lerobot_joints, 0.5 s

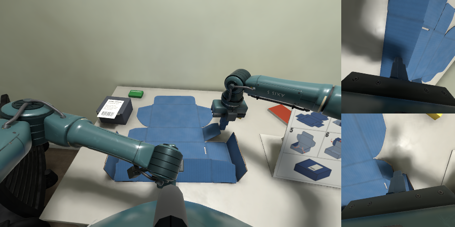R joints 81 38 -95 83 -96 79 -132, 521 -206 66, 0 -1 -100, -2 -100 1, 0. L joints 74 17 -104 119 -137 89 17, 359 9 47, 41 -1 -91, 91 -2 41, 0. Torso joints 382. Base. Head 0 44. Camera 111 0 534, 72 0 -70, 0 -100 0
{"right_j1.pos": 81.1, "right_j2.pos": 37.7, "right_j3.pos": -95.4, "right_j4.pos": 83.2, "right_j5.pos": -96.4, "right_j6.pos": 78.7, "right_j7.pos": -132.3, "right_grip.pos": 0, "left_j1.pos": 73.6, "left_j2.pos": 16.8, "left_j3.pos": -104.4, "left_j4.pos": 119.4, "left_j5.pos": -136.8, "left_j6.pos": 88.7, "left_j7.pos": 17.3, "left_grip.pos": 0, "t1.pos": 382.0, "forward.pos": 0.0, "left.pos": 0.0, "turn_left.pos": 0.0, "pan.pos": 0.0, "tilt.pos": 44.1}

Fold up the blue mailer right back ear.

{"right_j1.pos": 79.7, "right_j2.pos": 32.8, "right_j3.pos": -92.3, "right_j4.pos": 82.4, "right_j5.pos": -93.7, "right_j6.pos": 76.5, "right_j7.pos": -129.6, "right_grip.pos": 0, "left_j1.pos": 73.4, "left_j2.pos": 16.7, "left_j3.pos": -104.4, "left_j4.pos": 119.0, "left_j5.pos": -136.6, "left_j6.pos": 88.1, "left_j7.pos": 16.9, "left_grip.pos": 0, "t1.pos": 381.5, "forward.pos": 0.0, "left.pos": 0.0, "turn_left.pos": 0.0, "pan.pos": 0.0, "tilt.pos": 44.0}
